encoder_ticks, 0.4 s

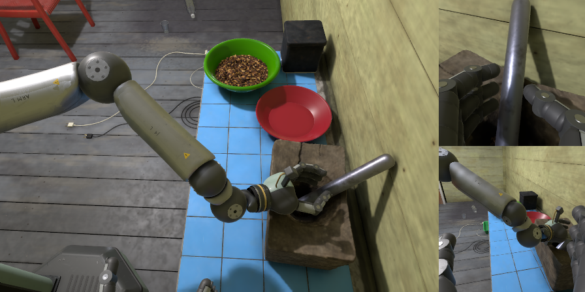R joints 42 18 -9 110 -74 2 148, 550 26 366, 20 98 -7, 98 -19 9, 126, tips 0 -75 145, 23 74 147, 0 74 147, -23 74 147. L joints 97 28 -123 76 -24 -56 -129, 852 274 174, 91 33 -25, 34 -94 0, 27, tips 0 22 144, 23 -22 147, 0 -22 147, -23 -22 147. Torso joints 562. Camera 660 -28 791, -7 55 -83, 100 6 -5
2526,2253,1950,3304,1207,2068,3734,126,0,-75,145,23,74,147,0,74,147,-23,74,147,3147,2371,651,2917,1775,1410,586,27,0,22,144,23,-22,147,0,-22,147,-23,-22,147,562

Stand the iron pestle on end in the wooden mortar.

2525,2253,1949,3304,1207,2068,3733,126,0,-75,145,23,74,147,0,74,147,-23,74,147,3151,2371,674,2895,1745,1456,579,38,0,30,144,23,-28,147,0,-28,146,-23,-28,147,562
